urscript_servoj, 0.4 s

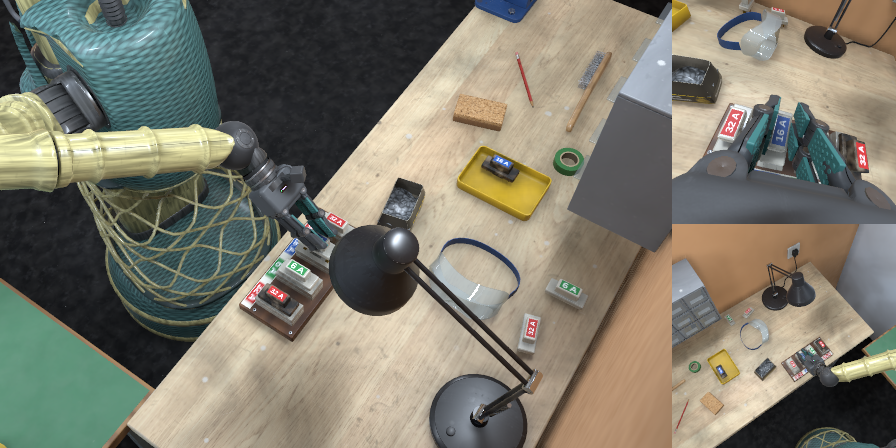R joints 141 29 56 131 64 54 99, 663 17 991, 74 19 -64, 25 -97 0, 21. Torso joints 450. Camera 1233 -402 2148, -41 34 -85, 66 75 -3
servoj([2.4629, 0.4997, 0.9734, 2.2802, 1.1198, 0.9400, 1.7296])
rq_move(207)
set_torso([0.450])

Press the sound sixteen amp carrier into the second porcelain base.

servoj([2.4481, 0.4976, 0.9677, 2.2866, 1.0925, 0.9440, 1.7480])
rq_move(226)
